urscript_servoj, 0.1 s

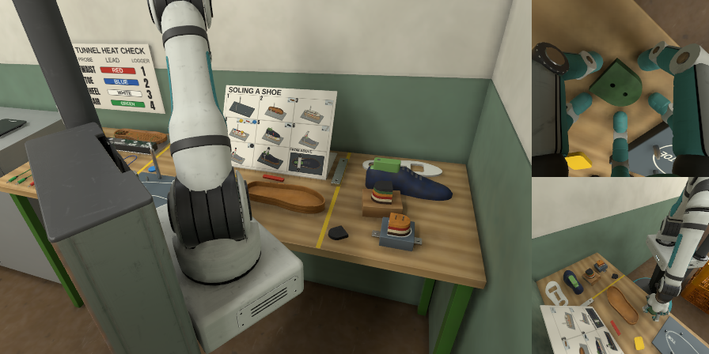R joints -65 33 124 0 23 -45, 241 381 15, 0 0 -100, -34 94 0, 66, tips 0 -41 147, 39 -13 146, 24 33 146, -24 33 146, -39 -13 146. Torso joints 680. Camera -105 -439 692, 44 71 -54, 82 -57 -8
servoj([-1.1261, 0.5726, 2.1643, 0.0023, 0.3995, -0.7899])
rq_move(148)
set_thumb([0.000, -0.041, 0.147])
set_index([0.039, -0.013, 0.146])
set_middle([0.024, 0.033, 0.146])
set_ring([-0.024, 0.033, 0.146])
set_little([-0.039, -0.013, 0.146])
set_torso([0.680])

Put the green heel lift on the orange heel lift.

servoj([-1.1277, 0.5806, 2.1632, -0.0022, 0.3938, -0.7838])
rq_move(170)
set_thumb([0.000, -0.033, 0.147])
set_index([0.032, -0.010, 0.146])
set_middle([0.019, 0.027, 0.146])
set_ring([-0.019, 0.027, 0.146])
set_little([-0.032, -0.010, 0.146])
